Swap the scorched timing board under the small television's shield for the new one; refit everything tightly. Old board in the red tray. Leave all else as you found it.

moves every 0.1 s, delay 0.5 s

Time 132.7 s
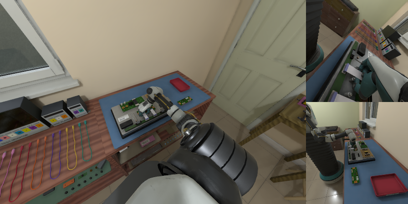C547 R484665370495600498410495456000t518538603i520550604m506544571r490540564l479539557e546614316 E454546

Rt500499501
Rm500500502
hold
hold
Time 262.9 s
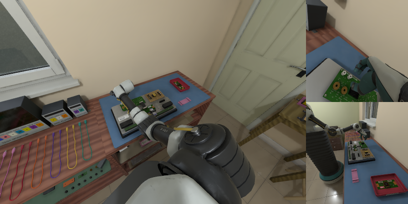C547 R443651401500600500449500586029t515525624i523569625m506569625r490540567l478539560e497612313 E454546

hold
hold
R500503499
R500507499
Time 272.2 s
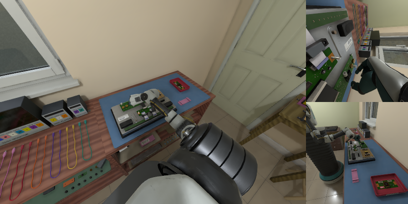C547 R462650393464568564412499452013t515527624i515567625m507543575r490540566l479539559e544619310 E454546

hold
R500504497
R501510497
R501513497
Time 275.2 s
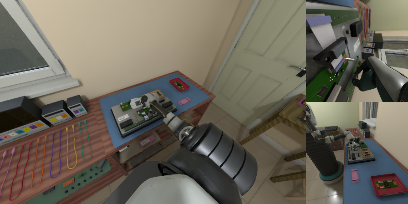C547 R461659392462567564414500449001t515536624i516560626m507544568r490540560l479540554e542620309 E454546

hold
R501491498499501500500
R503485498497502500500
R507485499493506502500
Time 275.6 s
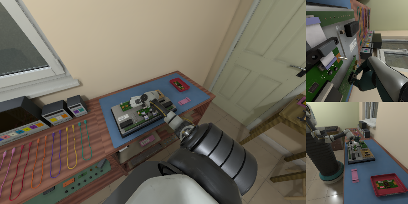C547 R461654393462567564414500450001t515535624i516560626m507544567r490541559l478541553e543620310 E454546

R510490500488509503500
R512494500485511504500
R512496500484511504500
R513497500484512505500
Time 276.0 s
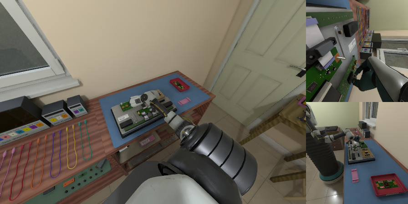C547 R462653392463567564413499450001t515535624i516560626m507544567r490542560l478541554e544619310 E454546

R513497500484512505500
R514496500484512504500
R514496500485512504500
R514497500485512504500
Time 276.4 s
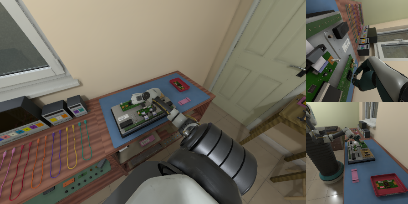C547 R466650392467575557408489462001t515535624i516560626m507544567r490542560l478541554e548617311 E454546

R514497500484512505500
R514497500484511505500
R514498500484511504500
R514497501484512504500
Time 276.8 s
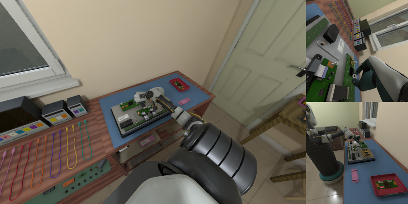C547 R471650392470584544405476480001t515535624i516560626m507544567r490542560l478541554e553614313 E454546

R514497501484512504500
R514498500484512504500
R514497500484512504500
R514498500484512505500
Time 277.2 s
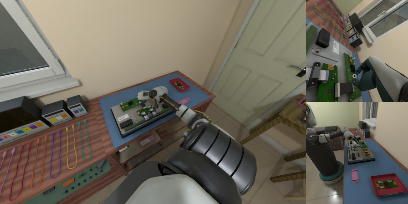C547 R477649392470590530405468501001t515535624i516560626m507544567r490542560l478541554e559610314 E454546

R515498500484512505500
R515498501484512504500
R514498500484511504500
R514497501485511504500
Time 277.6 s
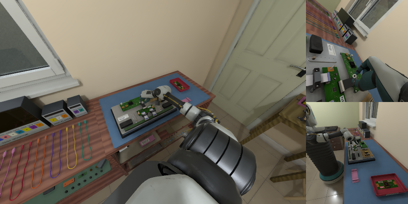C547 R482649392469594515409466523001t515535624i516560626m507544567r490542560l478541554e564606315 E454546

R514498500484512504500
R514498500484512504500
R514498500484512504500
R515499500484512504500
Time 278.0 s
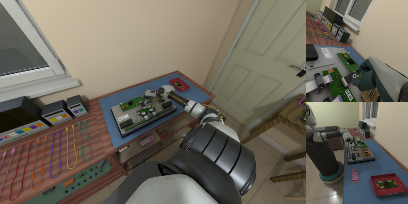C547 R488649392464593500417468545001t515535624i516560626m507544567r490542560l478541554e569601316 E454546

R515499500484512504500
R515499500484512505500
R514498500485511505500
R514499499485511504500
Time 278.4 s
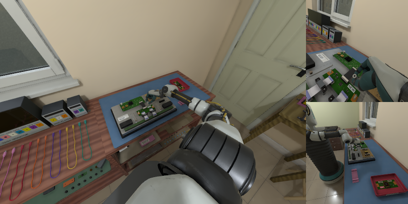C547 R493649392457589487427474563001t515535624i516560626m507544567r490542560l478541554e573596317 E454546

R512501499486510504500
R508507499490507502500
R504512499
R500509499499501500500
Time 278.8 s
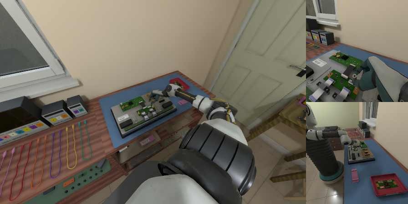C547 R499648392449582476440485578001t515535624i516560626m507544567r490542560l478541554e577591318 E454546

R500504499
hold
Rt502505498i500495498
hold
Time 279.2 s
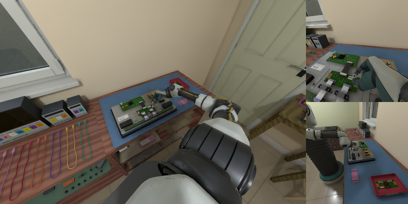C547 R503650392442576469450496586001t515535624i516560626m507544567r490542560l478541554e578588318 E454546

R499499498
R498501498
R498503498
R498504499
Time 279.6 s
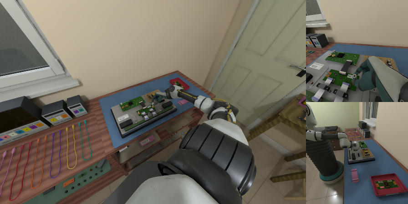C547 R503652392442575470450497587001t515535624i516560626m507544567r490542560l478541554e577591317 E454546

R499505499
R499505499t500505499
R500504499
hold
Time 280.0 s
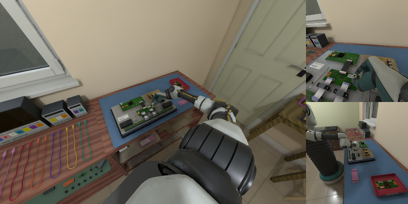C547 R503653391442576470450497587001t516535624i516560626m507544568r490542560l478541554e577591317 E454546

hold
hold
R499501498503500495500
R498503498505500490500
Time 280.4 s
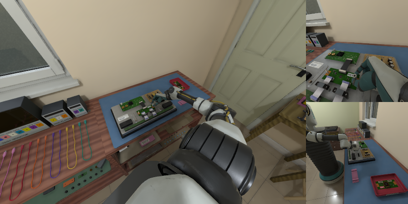C547 R503655391442575470450497587002t516535624i516560626m507544568r490542560l478541554e576594316 E454546

R497503497507500487500
R497503497508501487500
R497503497508501488500t499505499
R497503498507501488500
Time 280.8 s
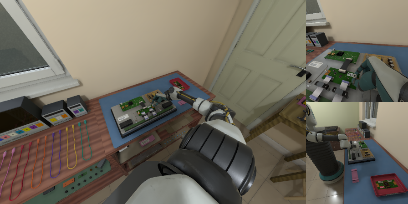C547 R503656391442576470450497587002t516535624i516560626m507544568r490542560l478541554e576594316 E454546

R498502499505500492500i501494499
hold
R499499499
hold
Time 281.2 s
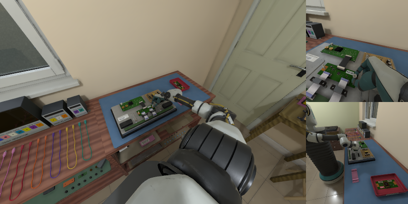C547 R503658391455586477450497587001t516536624i515560626m507544568r490542560l478541554e576596314 E454546

hold
Rt500503499i500497499
Rt500501500i500501500
Rt500498500i500502500
